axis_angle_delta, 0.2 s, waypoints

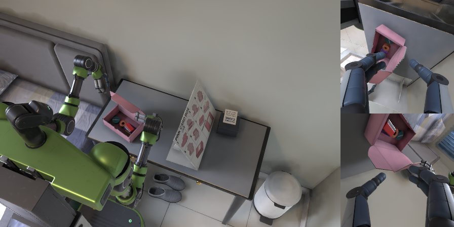R 551 -100 230, 40 73 -55, -52 68 52, 49, tips 0 -34 145, 12 33 147, -12 32 146. L 654 193 215, -17 -38 -91, 96 13 -23, 50, tips 0 34 145, 12 -33 147, -12 -33 147. Base. Camera -237 -561 1633, 51 20 -84, 37 -93 1

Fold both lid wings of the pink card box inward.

right position: 1.2 -1.7 -1.5; rotation: -0.80 0.09 0.60 18.5; gripper: 5.1; thumb: 0.0 0.0 0.0; index: 0.0 0.1 -0.1; middle: 0.0 0.0 0.0
left position: 0.7 -0.1 -1.0; rotation: -0.42 0.63 -0.65 0.8; gripper: 5.0; thumb: 0.0 0.1 0.0; index: 0.0 0.1 0.0; middle: 0.0 0.0 0.0
base: -0.1 -0.1 0.0
